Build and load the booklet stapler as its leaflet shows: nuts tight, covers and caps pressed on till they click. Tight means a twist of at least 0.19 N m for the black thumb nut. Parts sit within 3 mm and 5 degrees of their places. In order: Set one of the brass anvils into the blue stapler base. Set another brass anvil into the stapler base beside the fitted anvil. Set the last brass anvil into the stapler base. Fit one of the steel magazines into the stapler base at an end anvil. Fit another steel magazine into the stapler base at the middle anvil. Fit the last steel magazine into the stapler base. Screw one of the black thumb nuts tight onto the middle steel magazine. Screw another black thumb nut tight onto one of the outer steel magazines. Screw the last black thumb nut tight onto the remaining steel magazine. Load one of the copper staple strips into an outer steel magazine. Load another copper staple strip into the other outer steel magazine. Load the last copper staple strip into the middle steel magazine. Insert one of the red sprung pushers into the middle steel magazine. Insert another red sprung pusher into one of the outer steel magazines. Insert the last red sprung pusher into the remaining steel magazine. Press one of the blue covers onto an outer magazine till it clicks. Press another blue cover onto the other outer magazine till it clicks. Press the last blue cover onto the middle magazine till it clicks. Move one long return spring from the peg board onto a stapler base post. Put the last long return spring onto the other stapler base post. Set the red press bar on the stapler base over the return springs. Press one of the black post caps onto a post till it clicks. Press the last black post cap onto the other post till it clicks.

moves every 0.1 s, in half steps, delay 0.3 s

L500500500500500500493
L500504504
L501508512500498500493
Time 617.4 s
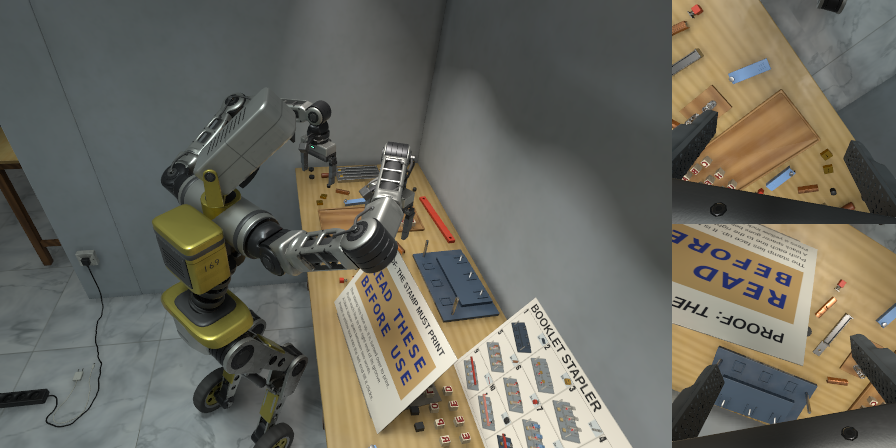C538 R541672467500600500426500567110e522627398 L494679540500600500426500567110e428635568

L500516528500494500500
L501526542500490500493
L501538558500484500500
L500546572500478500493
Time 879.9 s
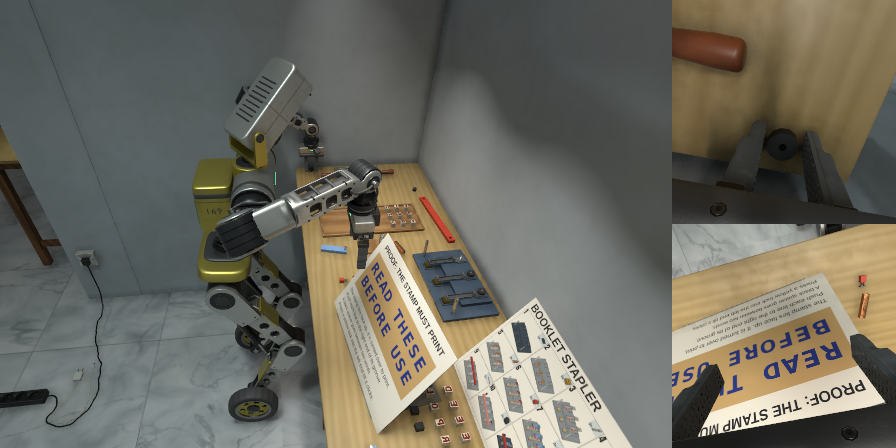C538 R521672444500600500489500599110e461627405 L483749663500600500401500487032e422659648

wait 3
L500492500
L498480499
L496468492
L491458482500502500500e476486491
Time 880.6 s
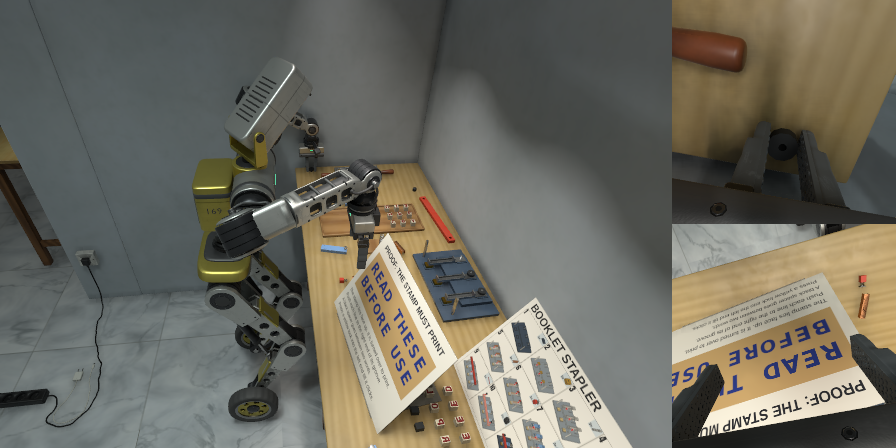C538 R521672444500600500489500599110e461627405 L483749663500600500401500487024e422659648

L480450465e462478483
L470450449500502500500
L465454442500504500500
L468458442499504502500
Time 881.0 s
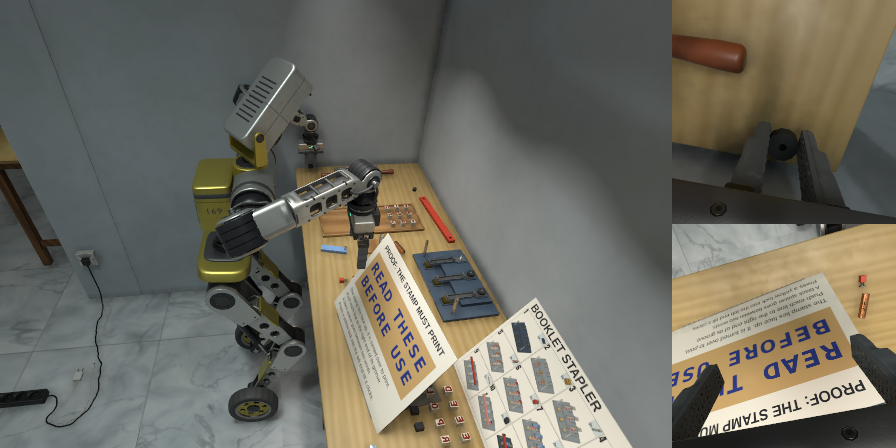C538 R521672444500600500489500599110e461627405 L482742662500600500401500488024e418656646

L477464447497504500500
L486468452
L494470448499504502500
L502468444
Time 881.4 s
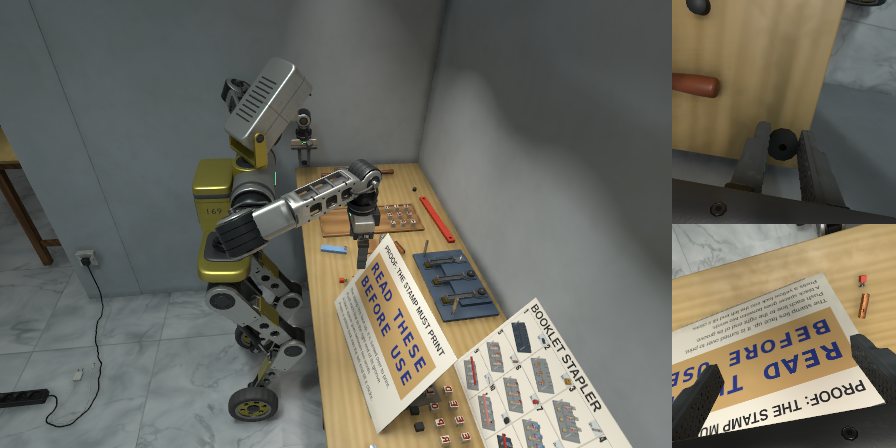C538 R521672444500600500489500599110e461627405 L475732650500600501400500490024e409649641

L512466442500504500500
L520464439500506500500
L531464435
L540464431497506500500
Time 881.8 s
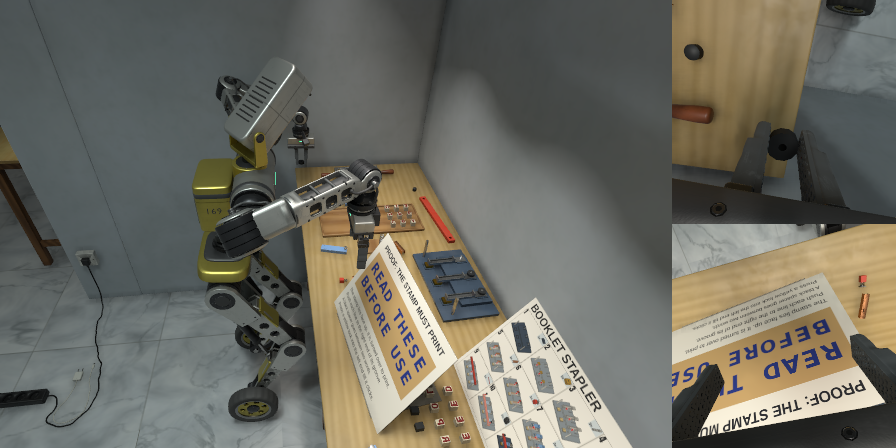C538 R521672444500600500489500599110e461627405 L473724638500600500400500493024e405646638

L549464429498508499500e565548541
L555462429500506500500e589572549
L555464434500506500500e609582542
L554470439
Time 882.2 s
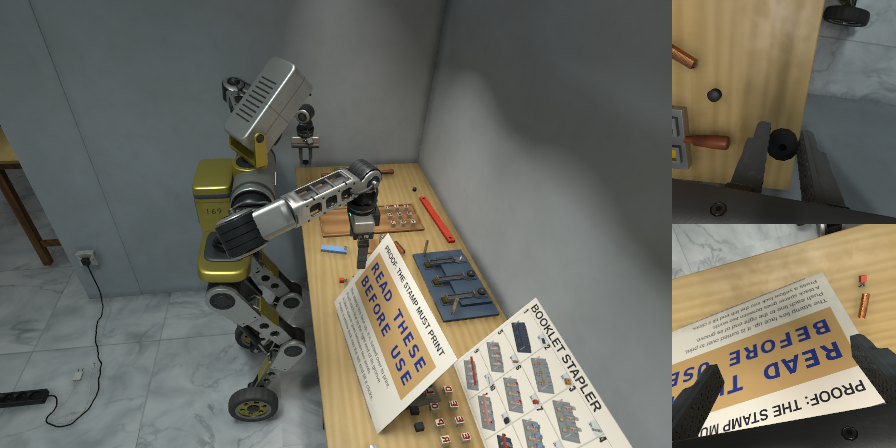C538 R521672444500600500489500599110e461627405 L480716624500600500400500497024e411649642

L554470439499504502500e644610512
L561468434499506502500e658584487
L569464427500508500500e654536470
L569466425501506498500e630494463
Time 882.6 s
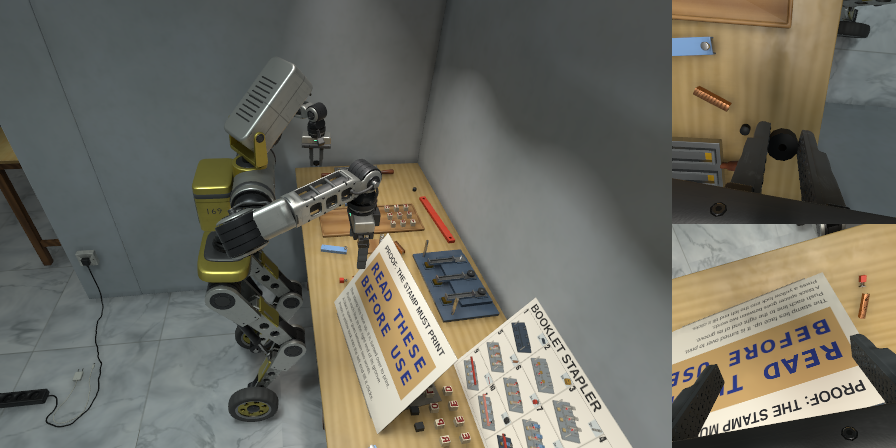C538 R521672444500600500489500599110e461627405 L492708609500600500400500501024e434667650

L565468426501504498500e610474459
L556478437498504499500e582468462
L544490451e552464473
L529500469498502499500e527474484
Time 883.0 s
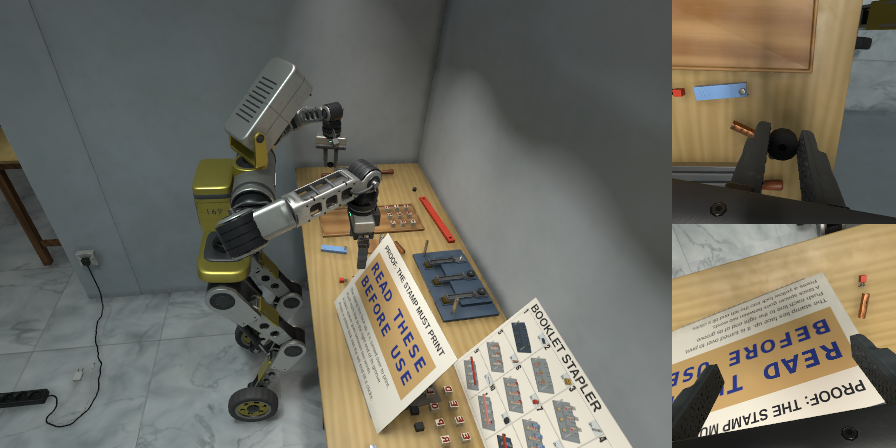C538 R521672444500600500489500599110e461627405 L506700593499600500400499506024e467677645

L517508483e515490492
L506510492e504500498
L501504498
hold
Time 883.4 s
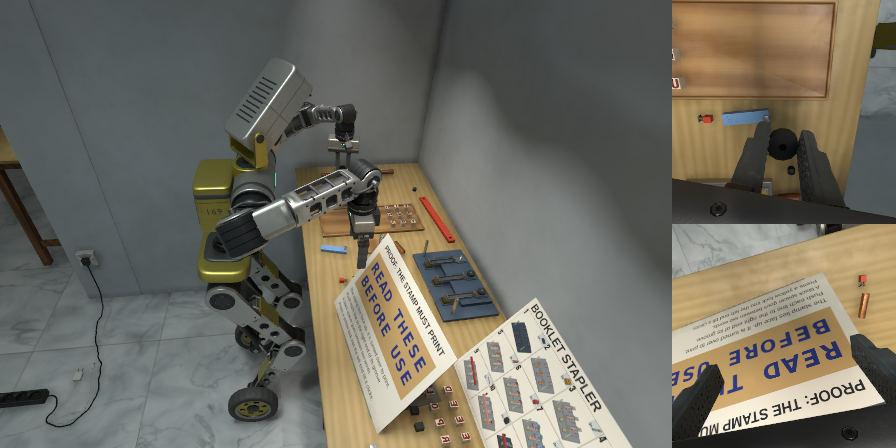C538 R521672444500600500489500599110e461627405 L516697582500600500400500508024e480670638

hold
L500498500
R500492500e500492500 L500490500e500490500
R500476500e500476500 L500476500e500474500
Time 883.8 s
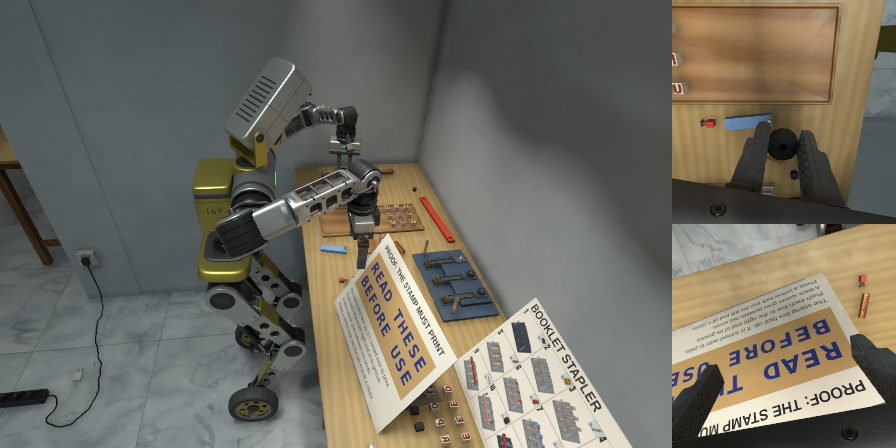C538 R521672444500600500489500599110e461627405 L517699581500600500400500508024e481670638

R500462500e500462500 L500464500e500462500
R500452500e499456502 L500452500e501456498
R500450500e500456503 L500450500e501456498
R500454500e499458502 L500454500e501458498
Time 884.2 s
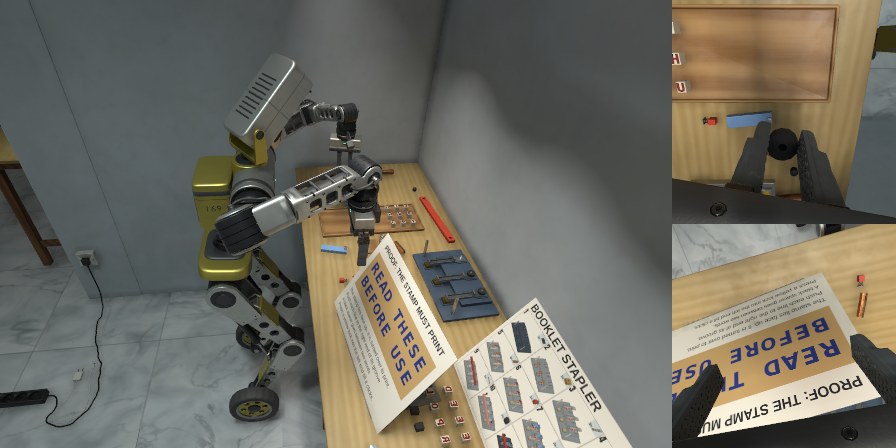C538 R521668444500600500489500599110e461625405 L517695581500600500400500508024e481667638

R500460500e500460500 L500460500e500460500
R500462500e500460500 L500462500e500460500
R500462500e500460500 L500462500e500460500
R500460500e500460500 L500462500e500460500
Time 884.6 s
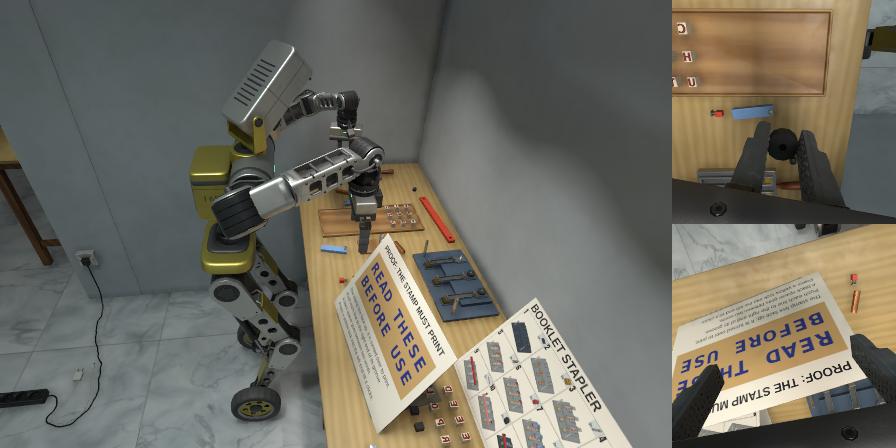C538 R521658444500600500489500599110e460615406 L517684581500600500400500508024e481658638

R500466500e500464497 L500468500e499464502
R500482500e501474496 L500480500e497474503
hold
hold
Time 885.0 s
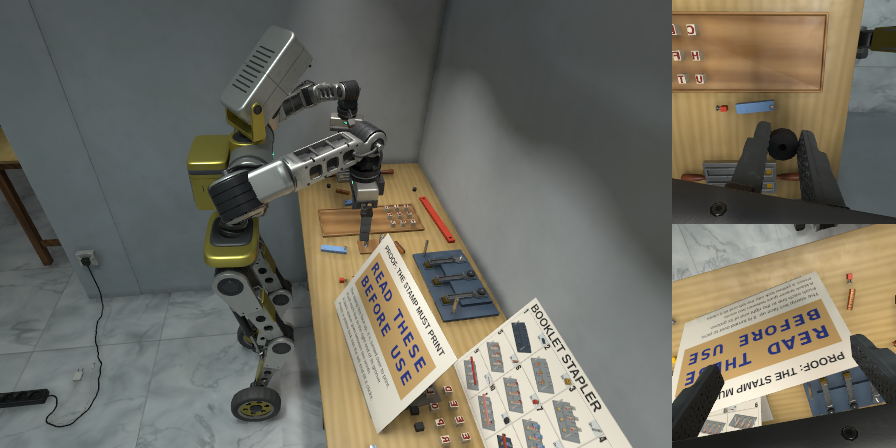C538 R521649444500600500489500599110e460606406 L517676581500600500400500508024e481649638

L500500500
hold
hold
B500500498
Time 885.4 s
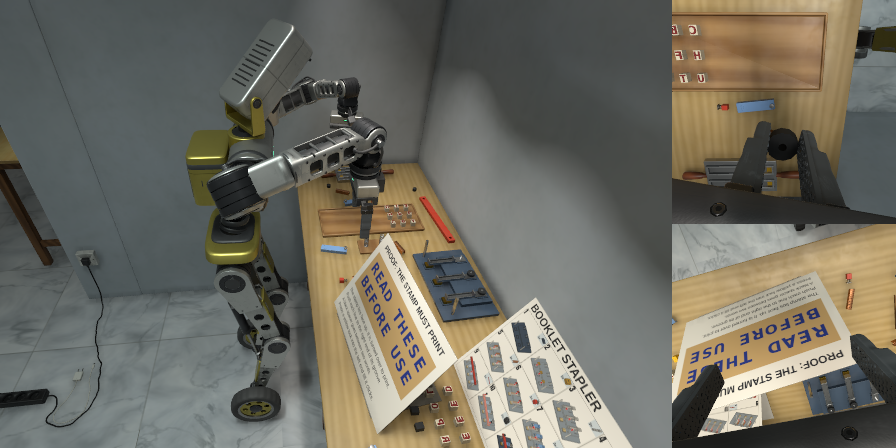C538 R521648444500600500489500599110e461603405 L517674581500600500400500508024e480646638

B500500494
B500500487
B500500480
R500500497 B500500473
B500500466
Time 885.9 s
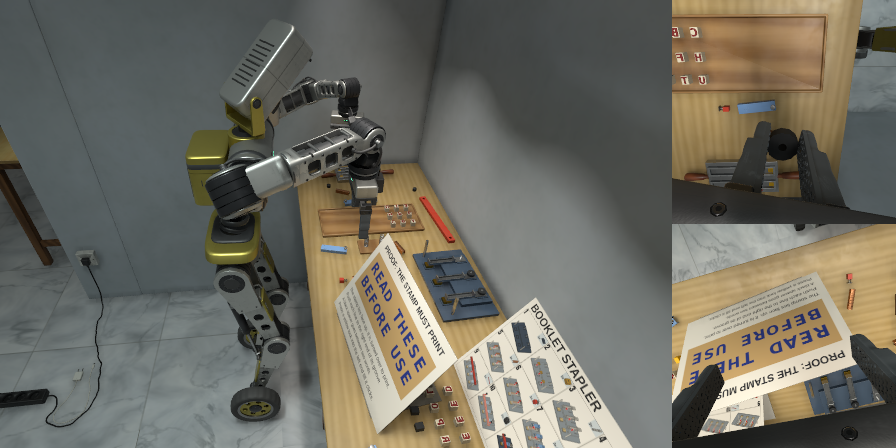C538 R520648443500600500490500600110e460603405 L517674580500600500400500510024e481646638

B500500460
B500500455
B500500449
R498500499 L501500498 B500500443
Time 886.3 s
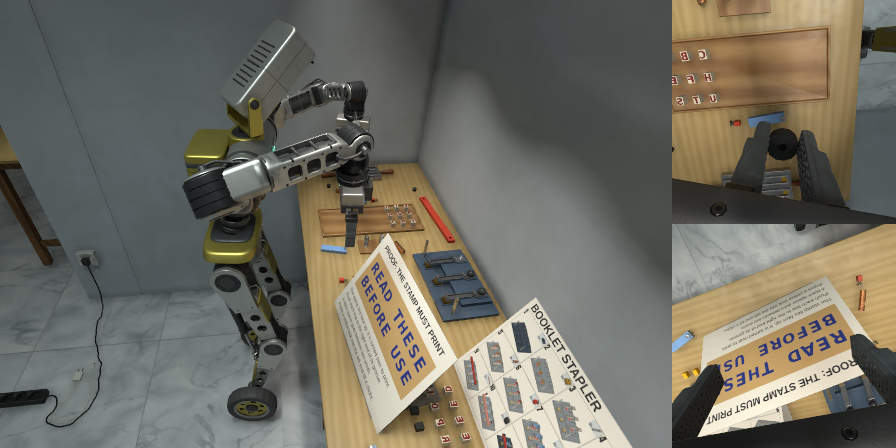C538 R513648435500600500499500600110e450603403 L523674572500600500402500519024e491646633

B500500438
B500500434
B500500431
B500500427
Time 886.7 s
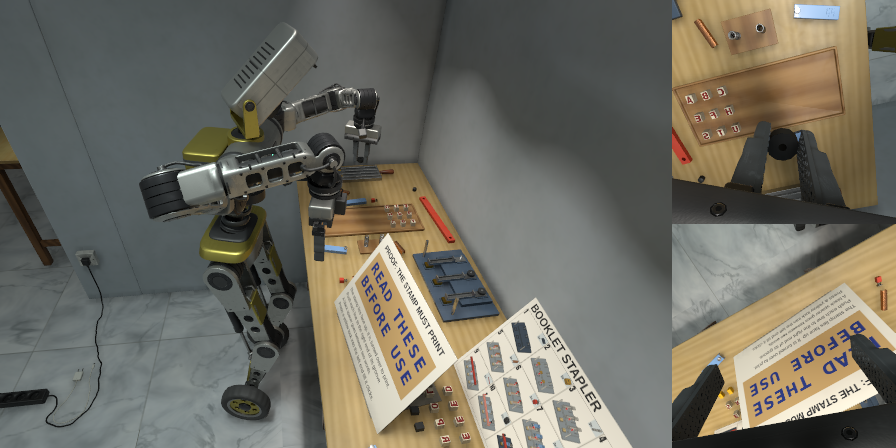C538 R497648423500600500516500599110e432603402 L530674557500600500406500535024e508646623

B500500424
B500500421
B500500419
B500500418
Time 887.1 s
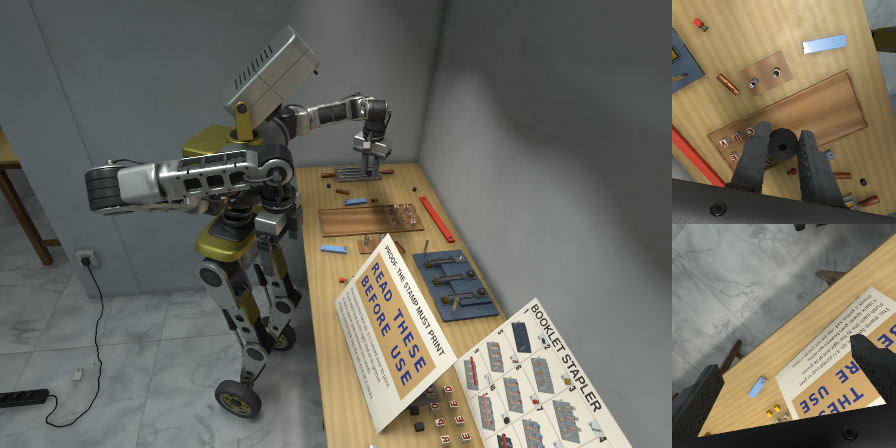C538 R475648411500600500537500593110e407603405 L536674535500600500416500554024e528646605

B500500418
B500500417
B500500418
B500500419
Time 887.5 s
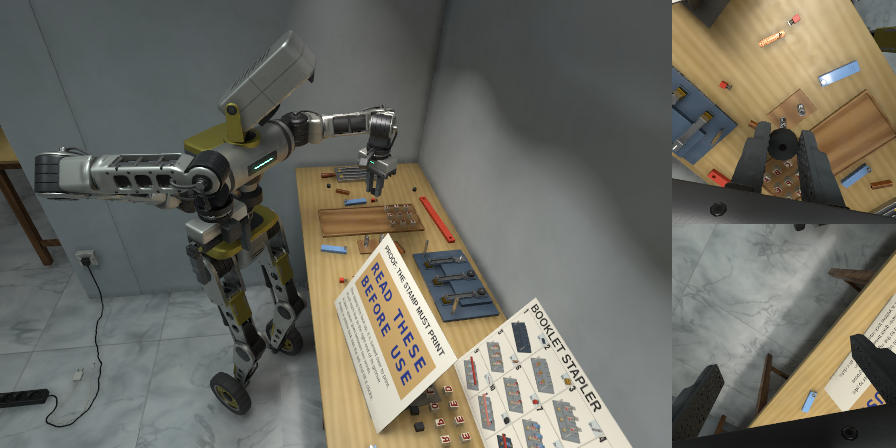C538 R446648404500600500559500581110e379603415 L536674508500600500432500573024e546646578

B500500420
B500500422
B500500425
B500500429
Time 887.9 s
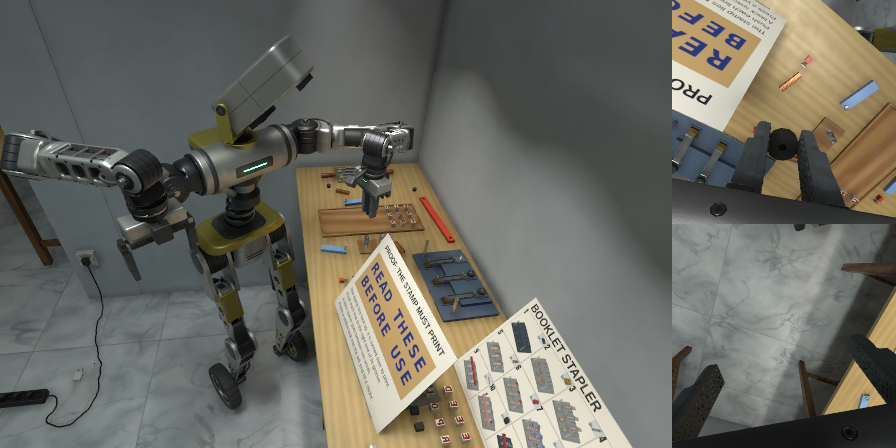C538 R417648404500600500577500563110e355603432 L530674483500600500453500588024e558646548

B500500433
B500500437
B500500441
B500500446
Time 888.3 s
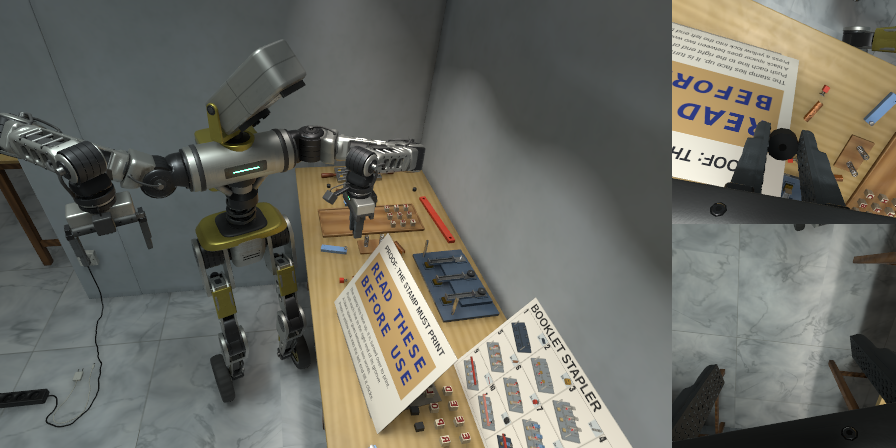C538 R391648411500600500590500544110e336603452 L519674462500600500474500597024e561646518

B500500452
B500500458
B500500464
L501500501 B500500470
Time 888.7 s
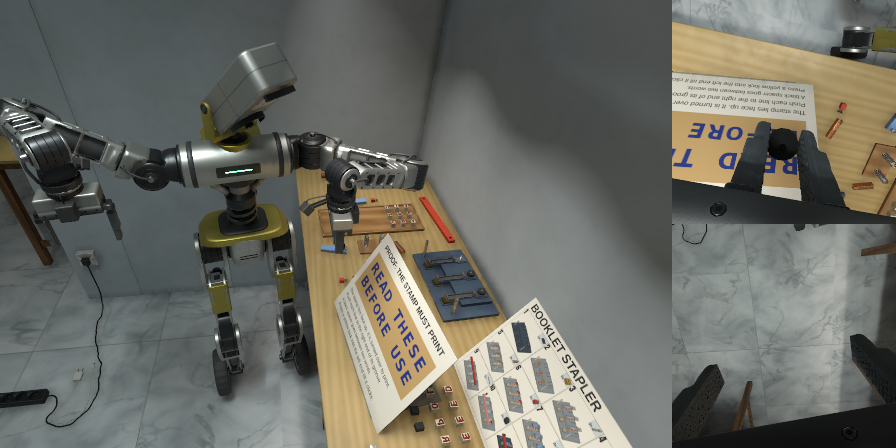C538 R373648420500600500596500528110e326603471 L508674447500600500491500600024e558646495

R503500500 B500500476
B500500483
L501500501 B500500491
hold
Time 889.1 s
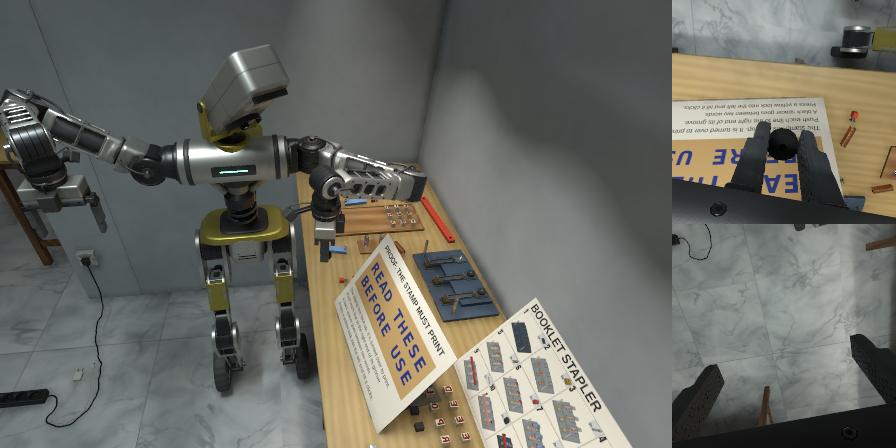C538 R363648427500600500598500517110e321603484 L500674440500600500502500600024e555646480

hold
hold
hold
L509498505500498500500
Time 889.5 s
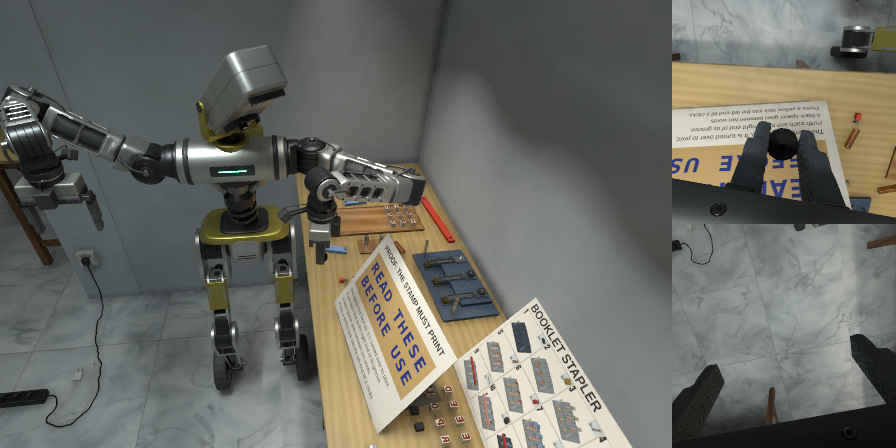C538 R361648429500600500599500515110e320603487 L498674438500600500504500600024e553646477

L520498510500496500500e512494522
L539496520500490500500e522492542
L555494529500484500500e531494564
L574492538500474500500
L591490546500466500500
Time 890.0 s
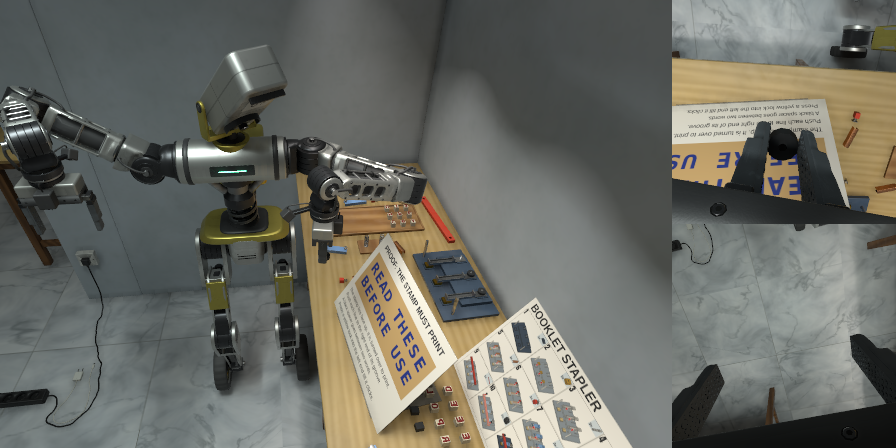C538 R361648428500600500599500515110e320603487 L500674440500600500503500600024e555645479

L603490551500458500500
L609494553501450499500
L608500550501446499500
L605504548501446499500
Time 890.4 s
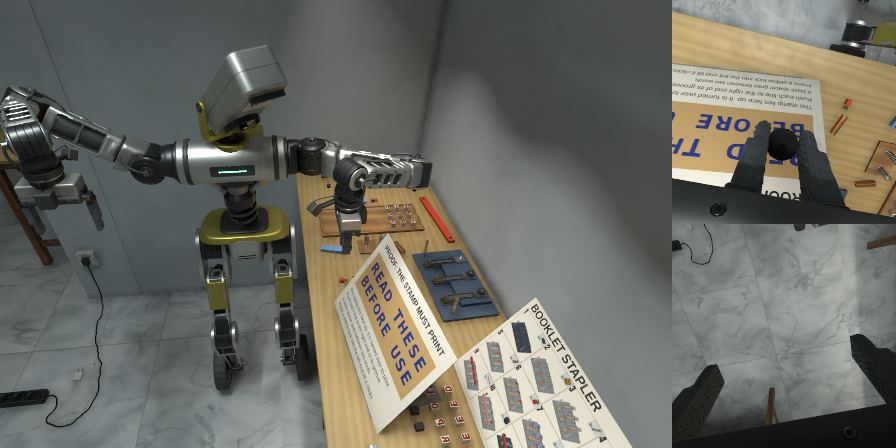C538 R361648428500600500599500515110e320603487 L516672448499600499484501599024e562644497

L601508544501446499500
L596512537500448500500
L591520531500450500500
L588526529501450499500
